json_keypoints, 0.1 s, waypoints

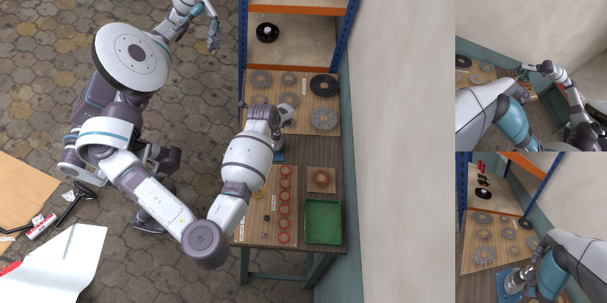R 643 31 965, 0 0 -100, 65 76 0, 7, tips 25 38 134, 27 74 136, 9 56 79. L 296 269 1151, -40 -86 -32, -92 35 20, 119, tips 21 14 152, 30 -130 154, 6 -130 154. Base. Camera 604 -827 2341, -9 47 -88, 99 14 -2
{"right": {"points": [642.8, 30.8, 1085.4, 633.9, 20.8, 965.4, 651.4, 41.1, 965.4], "thumb": [24.6, 37.7, 133.9], "index": [26.8, 74.0, 135.6], "middle": [8.8, 55.8, 78.6]}, "left": {"points": [343.7, 372.4, 1188.4, 232.2, 293.5, 1164.2, 359.4, 244.5, 1137.0], "thumb": [21.4, 13.6, 151.9], "index": [29.9, -129.7, 153.6], "middle": [5.8, -130.2, 154.5]}, "base": [0.0, 0.0, 0.000]}

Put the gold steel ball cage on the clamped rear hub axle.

{"right": {"points": [643.7, 31.0, 1072.4, 637.1, 23.6, 952.4, 650.2, 38.8, 952.4], "thumb": [25.3, 46.8, 130.1], "index": [28.5, 64.8, 130.8], "middle": [8.8, 55.8, 79.4]}, "left": {"points": [344.3, 372.5, 1188.9, 232.8, 293.7, 1164.7, 360.0, 244.7, 1137.6], "thumb": [21.3, 13.5, 151.9], "index": [30.0, -129.6, 153.6], "middle": [5.8, -130.1, 154.5]}, "base": [0.0, 0.1, 0.000]}
